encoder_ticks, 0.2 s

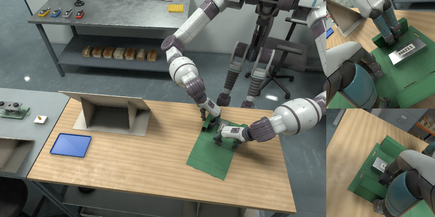R joints 53 34 -48 96 -107 79 133, 626 -83 37, 1 -11 -99, 0 99 -11, 23, tips 21 37 152, 30 81 154, 6 81 154. L joints 72 33 -74 77 97 -61 -58, 718 59 23, 0 0 -100, 0 100 0, 50, tips 22 -23 153, 30 -93 155, 6 -93 154. Torso joints 546. Base. Camera 1416 72 1042, -57 -32 -76, -46 89 -3
2646,2429,1502,3141,831,2952,3563,23,21,37,152,30,81,154,6,81,154,2868,2422,1212,2923,3152,1355,1387,50,22,-23,153,30,-93,155,6,-93,154,546,0,0,2048

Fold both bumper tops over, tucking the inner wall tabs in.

2648,2425,1500,3136,829,2951,3562,17,21,42,151,30,77,153,6,80,154,2863,2421,1211,2919,3150,1359,1381,55,22,-20,154,30,-96,155,6,-93,154,545,0,0,2048
